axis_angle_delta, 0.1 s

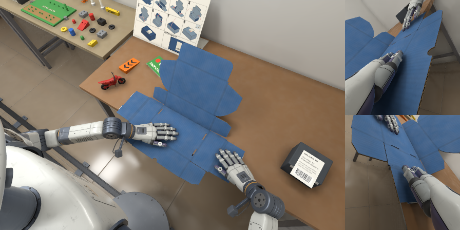R 440 -306 748, 11 12 -99, 56 82 16, 32, tips 56 104 74, 28 145 94, 4 157 97, -17 146 95, -40 125 83. L 410 36 736, 21 -25 -95, -57 75 -32, 30, tips 55 -104 75, 27 -144 97, 4 -154 102, -18 -144 98, -40 -123 85. Base. Camera 177 -250 1588, 40 31 -86, 55 -83 -5

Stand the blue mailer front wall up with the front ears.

right position: -0.4 -0.4 -1.5; rotation: -0.66 0.72 0.24 4.4; gripper: 1.7; thumb: 0.0 0.0 0.0; index: 0.2 -0.5 0.3; middle: 0.4 -1.6 1.7; ring: 0.0 -0.9 0.9; little: 0.0 -0.1 0.0
left position: -0.2 -0.1 -1.6; rotation: 0.71 0.68 -0.16 6.1; gripper: 1.5; thumb: 0.0 0.0 0.0; index: 0.1 0.2 0.3; middle: 0.3 2.0 1.8; ring: 0.2 0.3 0.4; little: 0.0 0.0 0.0
base: 0.0 0.0 0.0
